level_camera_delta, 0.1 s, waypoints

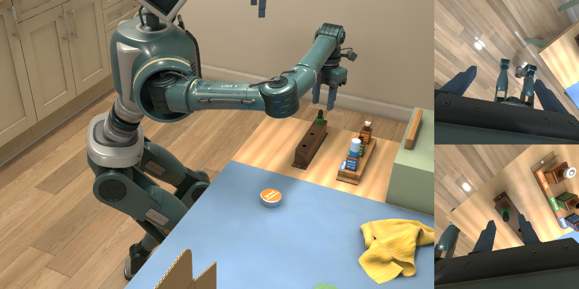R 311 763 1388, 0 100 -1, 66 0 -75, 44. L 132 586 1711, 0 100 0, 15 0 -99, 110. Base. Camera 1687, 0 55 84, 100 0 0

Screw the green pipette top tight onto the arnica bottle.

R495515500500500500500 L500500500 B501500500
